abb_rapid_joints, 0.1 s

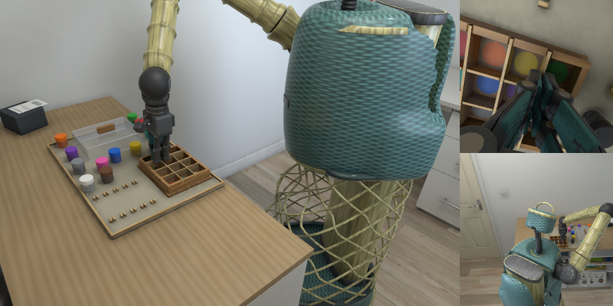R joints 124 11 50 114 113 50 49, 606 86 58, 3 2 -100, 55 -83 0, 2. Torso joints 558. Base. Camera 494 992 623, -10 -84 -53, -99 11 2
MoveAbsJ [124.4,10.9,50.5,113.6,113.0,50.0,49.4], vmax, fine, tool0;
g_MoveTo 2.2;
Set_torso [557.9];
Set_base [0.0,0.0,0.0];

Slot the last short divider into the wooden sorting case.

MoveAbsJ [123.4,10.7,50.7,112.4,114.2,51.1,48.1], vmax, fine, tool0;
g_MoveTo 0.0;
